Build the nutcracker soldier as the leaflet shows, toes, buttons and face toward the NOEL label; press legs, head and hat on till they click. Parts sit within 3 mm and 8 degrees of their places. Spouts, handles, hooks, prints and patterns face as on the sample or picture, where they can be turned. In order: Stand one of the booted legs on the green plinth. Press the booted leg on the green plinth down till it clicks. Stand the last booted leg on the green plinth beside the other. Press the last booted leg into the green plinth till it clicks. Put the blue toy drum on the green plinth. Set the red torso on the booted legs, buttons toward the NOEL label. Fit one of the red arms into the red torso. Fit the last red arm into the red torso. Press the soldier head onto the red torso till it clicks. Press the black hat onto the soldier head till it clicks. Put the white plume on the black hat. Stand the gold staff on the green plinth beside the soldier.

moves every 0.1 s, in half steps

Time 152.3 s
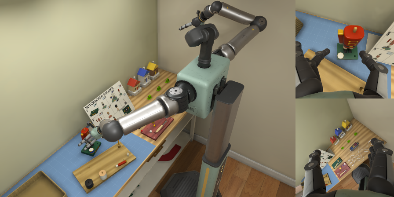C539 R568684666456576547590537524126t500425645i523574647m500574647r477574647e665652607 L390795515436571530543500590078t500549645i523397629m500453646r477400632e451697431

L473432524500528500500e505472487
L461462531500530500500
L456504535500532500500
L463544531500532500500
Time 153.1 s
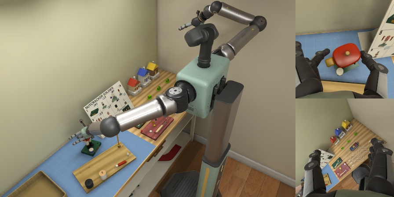C539 R567684666456576547590537524126t500425645i523574647m500574647r477574647e665652607 L377803526453571552574500567078t500549645i523397629m500453646r477400632e446701441

L499526503500506500500
L501512502501504502500
L502504499
hold
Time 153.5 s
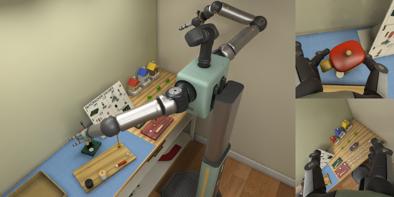C539 R568684666456576547590537524126t500425645i523574647m500574647r477574647e665652607 L377807526454571554577501564078t500549645i523397629m500453646r477400632e446703444

hold
L512500493
L523504488
L528506489e501496493
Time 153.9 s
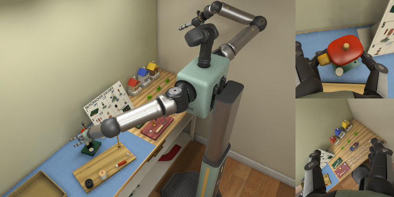C539 R568684666456576547590537524126t500425645i523574647m500574647r477574647e665652607 L379807525454571554577501564078t500549645i523397629m500453646r477400632e446703442

L524506490
L514502496502500499500
L506500498
L494496496
